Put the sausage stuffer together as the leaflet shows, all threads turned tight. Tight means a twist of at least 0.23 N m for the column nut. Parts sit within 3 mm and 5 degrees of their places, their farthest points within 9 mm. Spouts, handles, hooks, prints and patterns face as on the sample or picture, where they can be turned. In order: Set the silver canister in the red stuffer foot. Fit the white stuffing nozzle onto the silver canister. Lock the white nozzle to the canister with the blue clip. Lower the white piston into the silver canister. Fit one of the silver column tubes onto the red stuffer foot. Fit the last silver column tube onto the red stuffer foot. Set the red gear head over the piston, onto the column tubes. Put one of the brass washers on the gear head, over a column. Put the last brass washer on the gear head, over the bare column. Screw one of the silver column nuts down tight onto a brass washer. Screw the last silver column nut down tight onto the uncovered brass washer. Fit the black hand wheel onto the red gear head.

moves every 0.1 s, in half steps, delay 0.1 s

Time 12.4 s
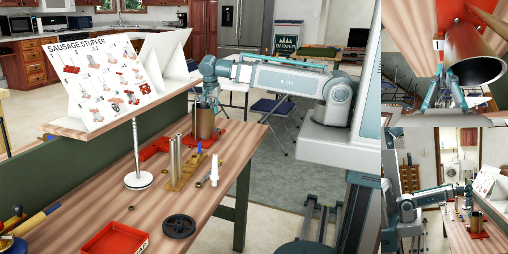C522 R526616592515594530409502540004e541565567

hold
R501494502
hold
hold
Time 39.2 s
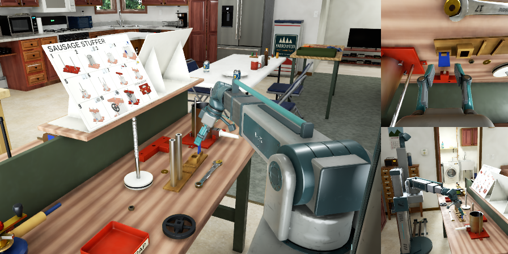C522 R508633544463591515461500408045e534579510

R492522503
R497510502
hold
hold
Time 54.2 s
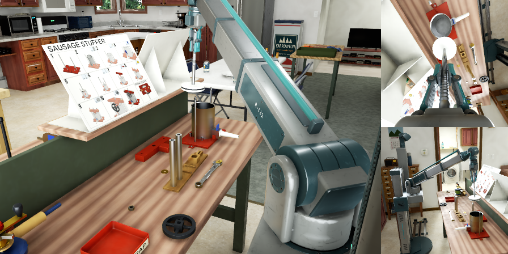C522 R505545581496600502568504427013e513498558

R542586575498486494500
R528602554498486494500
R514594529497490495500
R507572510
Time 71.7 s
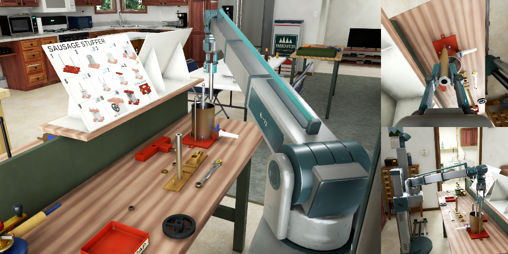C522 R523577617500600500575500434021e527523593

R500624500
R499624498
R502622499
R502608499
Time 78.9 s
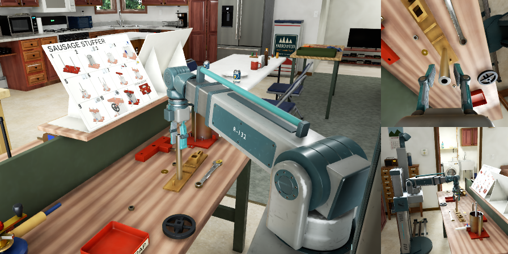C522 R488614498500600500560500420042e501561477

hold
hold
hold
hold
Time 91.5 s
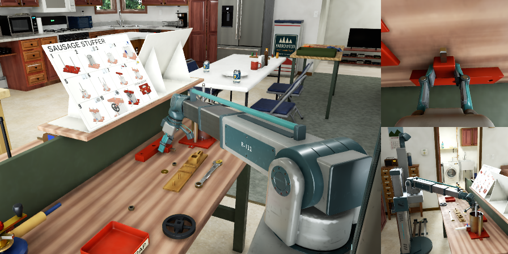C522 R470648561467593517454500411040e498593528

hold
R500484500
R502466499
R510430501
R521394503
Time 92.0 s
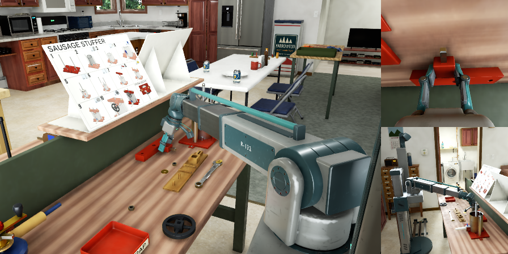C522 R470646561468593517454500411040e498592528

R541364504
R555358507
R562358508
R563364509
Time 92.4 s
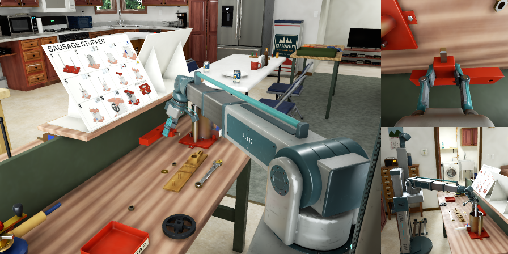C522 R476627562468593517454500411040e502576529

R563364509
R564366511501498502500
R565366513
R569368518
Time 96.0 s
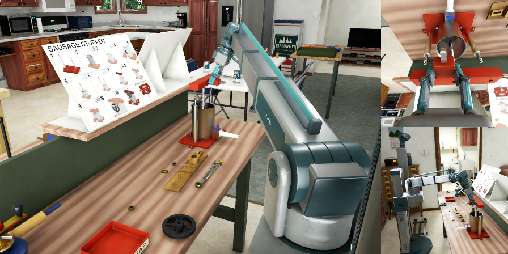C522 R525583598466592516456499410040e546536565

R501504497
R501504497
R501504497
R502506496
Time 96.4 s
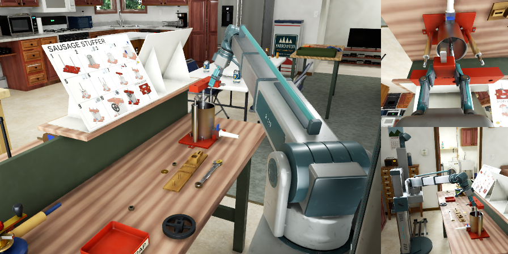C522 R525586599466592516456500410040e546538564

R503506498
R503506498
R502506499
R501506497
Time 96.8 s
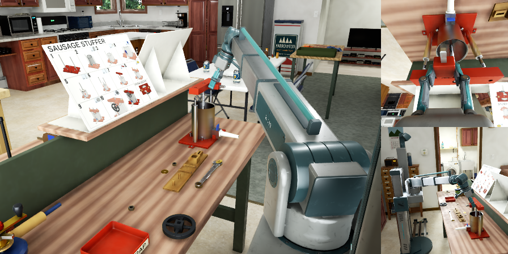C522 R525588599466592517456500410040e547540564

R501506497
R501506497
R501506497
R501506497
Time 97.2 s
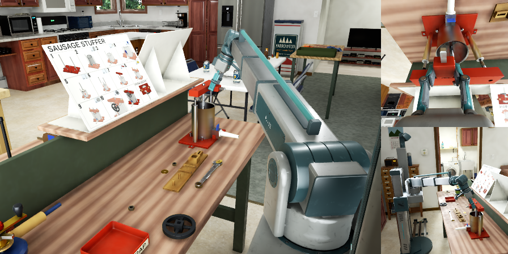C522 R525590599466592517456500410040e546542564

R502504499
R502504499
R502502499
hold
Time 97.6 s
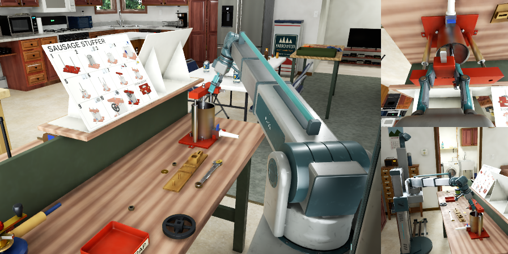C522 R525593599466592516456500410040e546544564

hold
hold
R501492497
hold
hold
R501490494
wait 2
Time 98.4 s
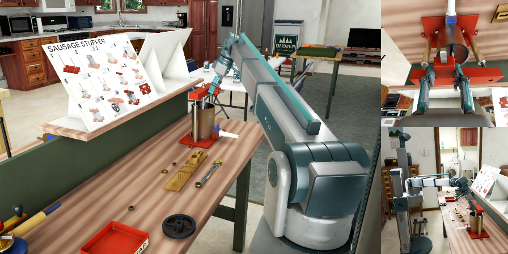C522 R525593599466592517456500410040e546545564

hold
hold
R502502499
R502516499
R502528499
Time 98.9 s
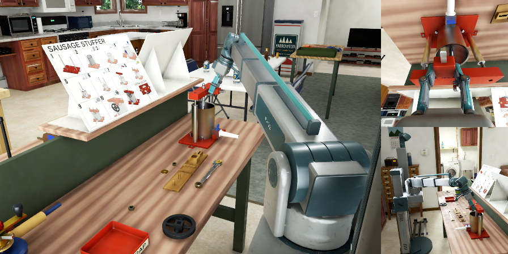C522 R525594598466592517456500410040e546545564

R501532497
R501528497
R501522497
hold
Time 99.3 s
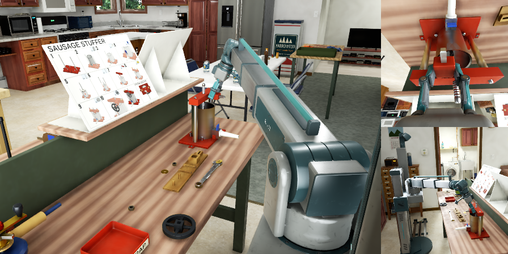C522 R525600598466592516456500410040e546550564

hold
hold
hold
R501500497499500498518
hold
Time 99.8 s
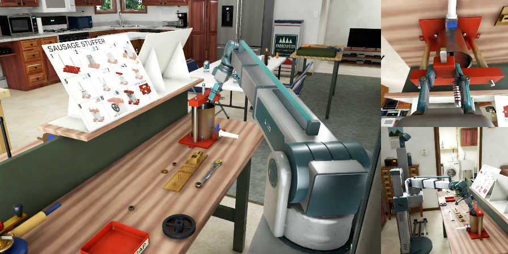C522 R525601598465592517456500410040e547552564

hold
hold
hold
hold
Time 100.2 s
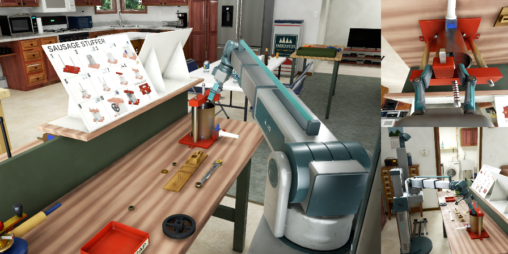C522 R525601598466593516456500410058e546552564

hold
hold
hold
hold
R499500503
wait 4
R508486497
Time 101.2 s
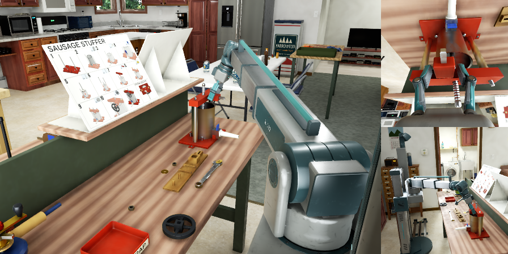C522 R525601598466593516456500410058e546552564

R513468494
R524438489
R531414485
R535398477502498499500
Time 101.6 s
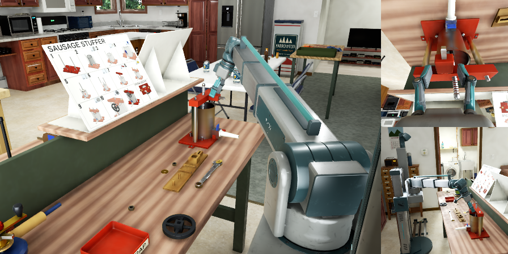C522 R528595597466592517456500410058e548548563

R532396468502494496497
R515418450505482492500
R494444432506470487496
R474478419508460483500
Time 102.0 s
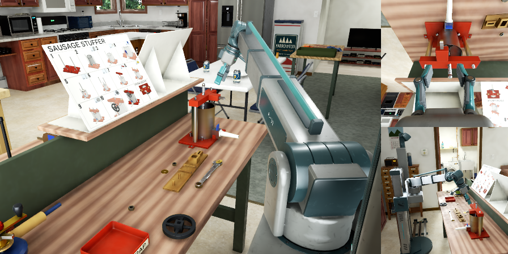C522 R532580592467593516460502408054e552534559

R459500410508454483497
R446520406508454483500
R440532400508454483497
R434542398507454481500
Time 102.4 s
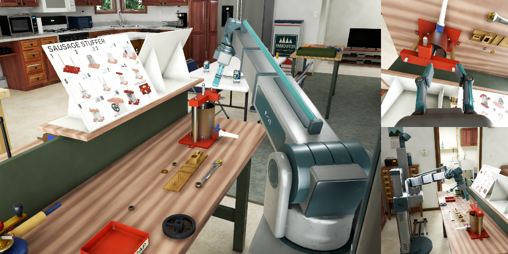C522 R525580577473595513485509402049e545532547

R429550394505454482497
R426558393504452483500
R423562395505452485500
R424566397505454485500
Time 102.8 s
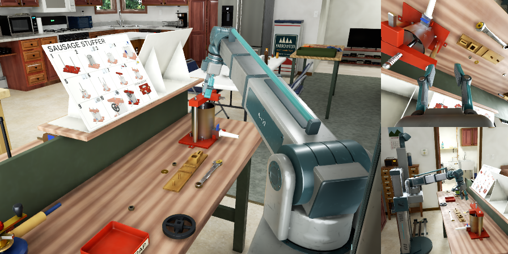C522 R514588560479597510512513402044e532538532

R423568400503454486497
R424572401502454484500
R424576404500452486500
R424578408500452486500
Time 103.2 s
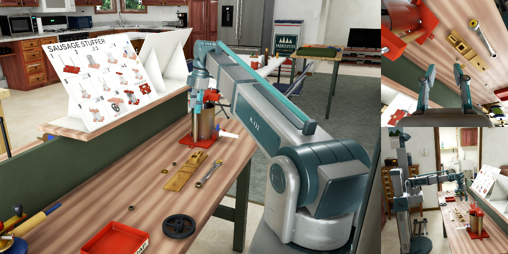C522 R501599544485599507538513408041e519547518

R424582411499452487500
R425584417499452487500
R426588419499452487500
R427588421499452487500
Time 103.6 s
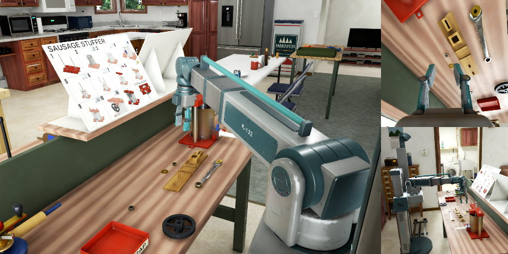C522 R489613530492600504562508422041e505558506

R428590422497452488500
R433592429496454491500
R440592436496460491500
R458580458497474495500
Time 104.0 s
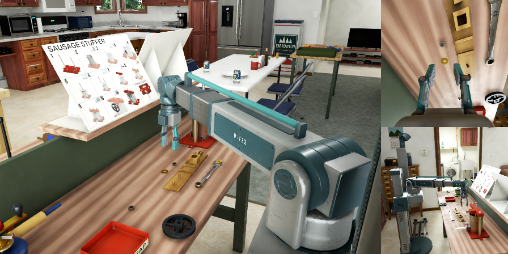C522 R477628518498600501581502441041e492570496

R478564476498486497500
R492540491
hold
hold
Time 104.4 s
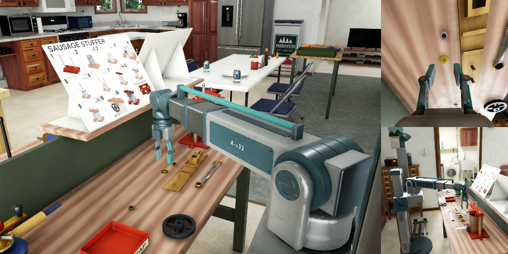C522 R473638514500600500586500448041e487580492

hold
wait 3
R500514500
R500530500
R500548500
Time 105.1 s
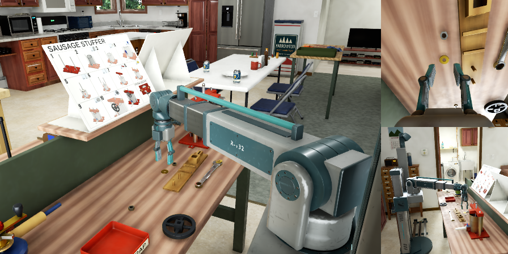C522 R473638513500600500586500448041e487581492

R500556500
R500550500
R500540500
R500522500
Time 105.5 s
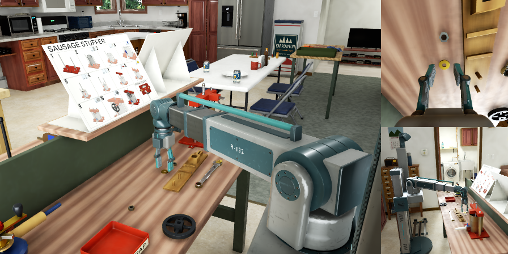C522 R473646513500600500586500448041e487587493

hold
hold
R500502500500500500490
R500502500500500500490
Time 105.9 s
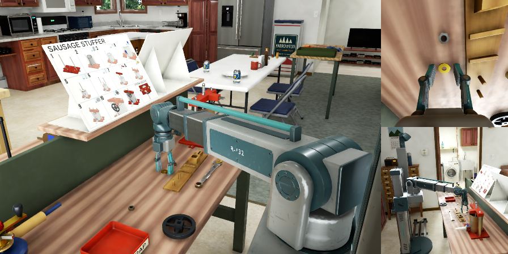C522 R473649513500600500586500448041e487590493

R500502500500500500490
hold
R498502501500500500487
hold
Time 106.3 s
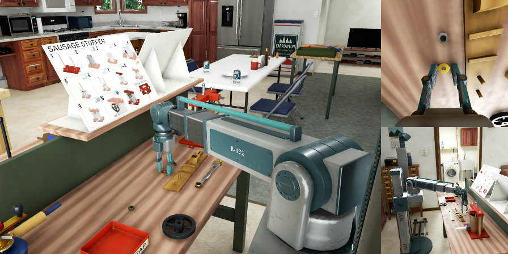C522 R474649513500600500586500448032e487590492

hold
hold
hold
hold
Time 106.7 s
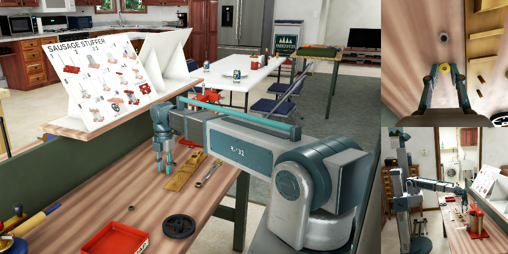C522 R473649513500600500586500448027e487590492

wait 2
R500486500
R500466504
R509436521500498500500
R519412545
R530398569500496500500
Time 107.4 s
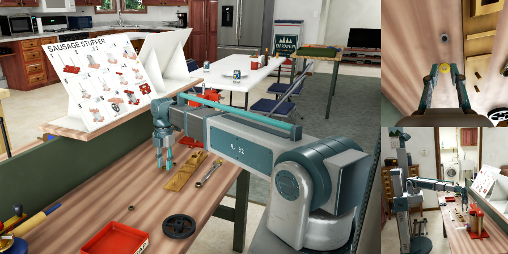C522 R474643515500600500586500449027e487586493

R536394586500496500500
R541396593500496500500
R541396597500496500500
R542398599500496500500
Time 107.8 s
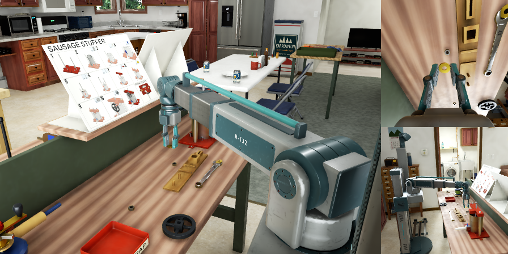C522 R480626528500600500587500450027e491572504

R544398600500496500500
R545400599500496500500
R547404603
R547406603502496499500
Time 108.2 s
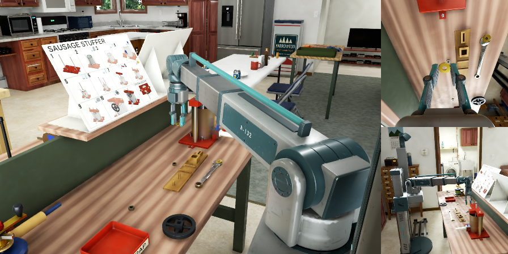C522 R487609544499600500588500453027e496558520

R550410606
R552412607
R554416610500498500500
R557420613
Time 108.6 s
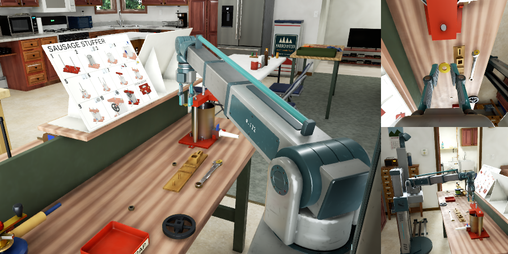C522 R495595561500600500589500454027e502544536

R558424615500498500500
R559430617
R560438618
R563450624
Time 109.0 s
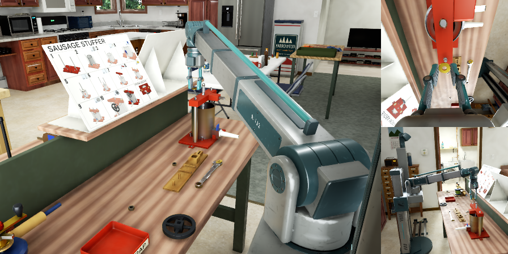C522 R504582580499600500589500455027e510533554

R565466627
R565492627
R564518625500498500500
R559544617
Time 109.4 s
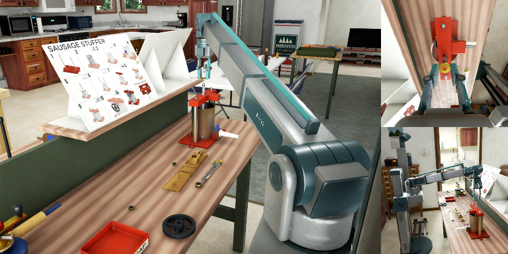C522 R515577600499600500589500455027e519526574

R555560603
R536564570502500499500
R519560537
R506540513
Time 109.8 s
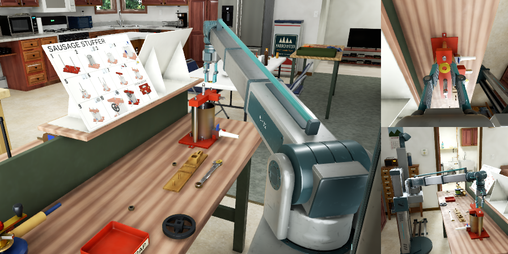C522 R523587616500600500589500455027e526533591

hold
hold
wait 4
R500502500
R500504500502500499500
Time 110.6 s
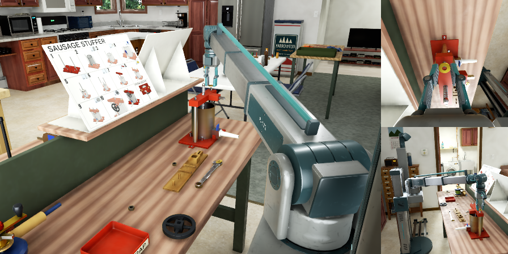C522 R523590616500600500589500455027e527538592

R500508500
R499512498
R499514498
R500514500
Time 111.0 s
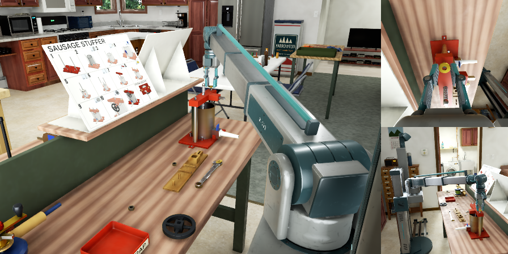C522 R523592616500600501589500455027e527539592

R500514500
R500512500
R500514500
R500514500
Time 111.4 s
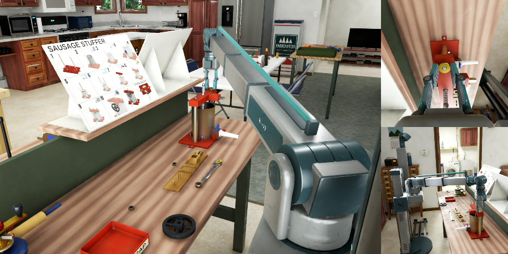C522 R523594616500600501589500455027e527541591

R500512500
hold
hold
hold
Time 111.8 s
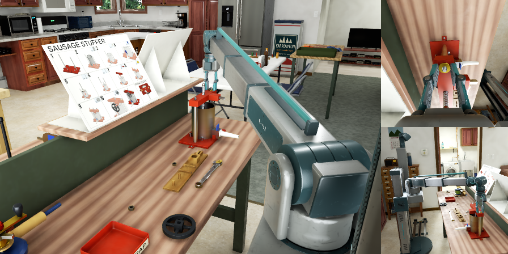C522 R523596616500600501589500455027e527543591

R500500500500500500511
hold
hold
hold
hold
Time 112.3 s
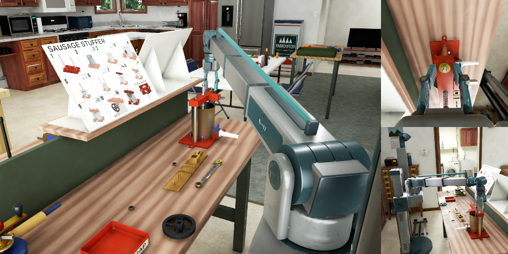C522 R523596616500600501589500455038e527543591

hold
R500484500
R501466494
R509450470502504499500
R519446438503508498500
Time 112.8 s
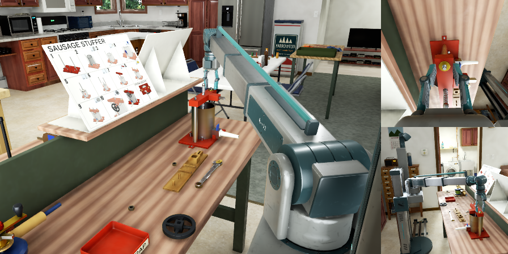C522 R523593616500600501589500455038e527541591

R529460401505514497500
R534480376504518495500
R530504362504518495500
R523520359504518495500
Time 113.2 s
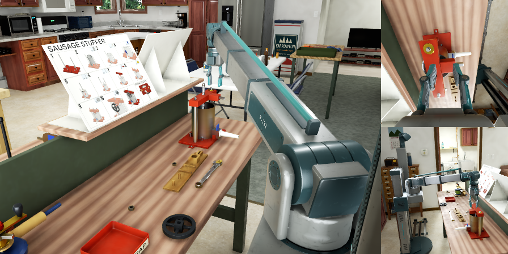C522 R528587601503600503586500449038e529535577

R514536360504516495500
R508548361504516495500
R501560366504516495500
R496568369504516495503
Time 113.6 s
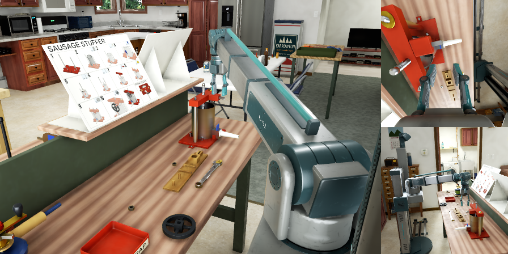C522 R530593578506600506581499441038e531540554

R494574373504514495500
R492580377504514495500
R492586381505516497500
R492590384505518497500
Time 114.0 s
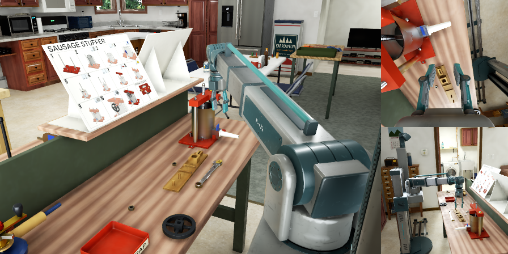C522 R529605557509599508575498434041e529551531

R490596389505518497500
R489600395507518496500
R492604403505518497500
R495602415505518497500
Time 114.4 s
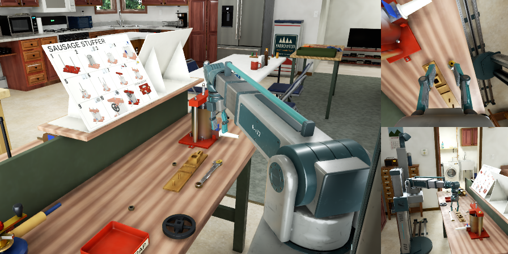C522 R527620540512599510568499427041e527564512

R499588443
R502570470
R502542492
R502522499
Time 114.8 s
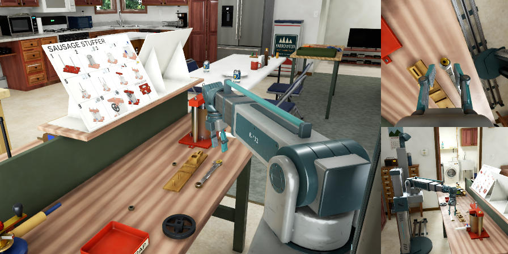C522 R527634530514598511563500422041e526577500

hold
hold
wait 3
R500496500500504500500
R498494501501510502500
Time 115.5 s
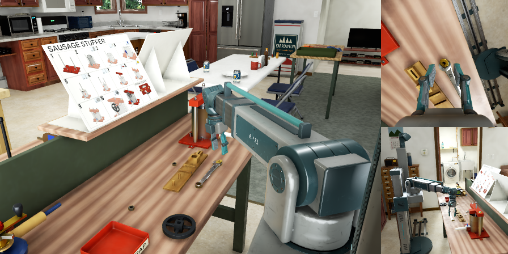C522 R527636531514598511563500422041e526579500

R499492503502522503500
R498496504503534505500
R498498504503542508500
R498500504503546508500
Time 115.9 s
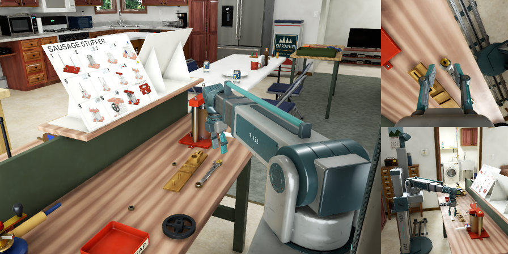C522 R527635531513599510553502415041e526578501

R499500503503548508500
R501502502503548508500
R501502502503548508500
R498502501503548508500
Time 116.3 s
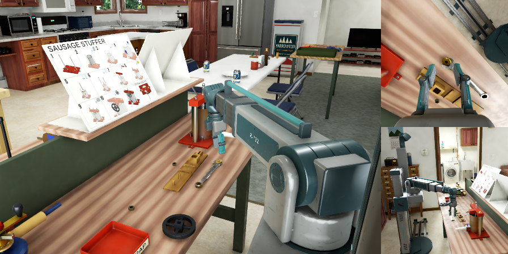C522 R527635531511599509528505404041e527578502

R498502501503548508500
R498502501503548508500
R500502500500548507500
R500502500500548507500
